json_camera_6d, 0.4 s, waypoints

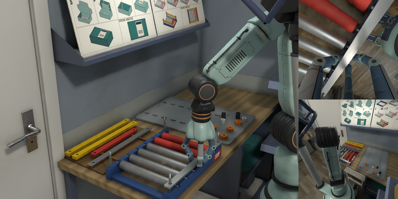R 162 201 1142, 1 94 35, 82 20 -54, 26, tips 0 -24 147, 16 10 146, -17 10 145. Base. Camera 1527, -1 -93 -37
{"arm": {"position": [0.162, 0.201, 1.142], "rotation": [0.573, -0.292, 0.765, 0.819, 0.198, -0.538], "gripper": 0.026, "thumb": [0.000, -0.024, 0.147], "index": [0.016, 0.010, 0.146], "middle": [-0.017, 0.010, 0.145]}, "base": [0.000, 0.000, 0.000]}

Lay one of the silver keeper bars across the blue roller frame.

{"arm": {"position": [0.164, 0.214, 1.147], "rotation": [0.574, -0.291, 0.766, 0.819, 0.200, -0.538], "gripper": 0.011, "thumb": [0.000, -0.017, 0.145], "index": [0.016, 0.007, 0.145], "middle": [-0.016, 0.007, 0.145]}, "base": [0.000, 0.000, 0.000]}
